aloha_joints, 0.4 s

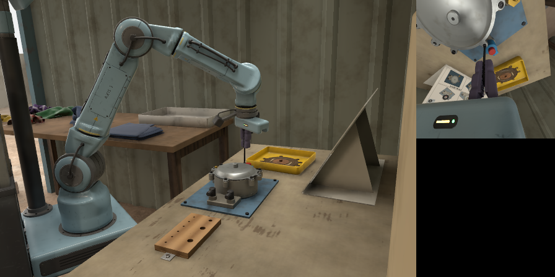R joints 36 23 11 97 -17 71 -50, 507 -205 138, 5 11 -99, -8 99 11, 3. Torso joints 389. Base. Camera -103 -985 405, 51 83 -24, 85 -53 -4
[0.623, 0.407, 0.199, 1.697, -0.294, 1.233, -0.878, 0.04, 0.389, 0.000, 0.000, 0.000]

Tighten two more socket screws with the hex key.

[0.569, 0.405, 0.154, 1.701, -0.318, 1.223, -0.714, 0.00, 0.389, 0.000, 0.000, 0.000]
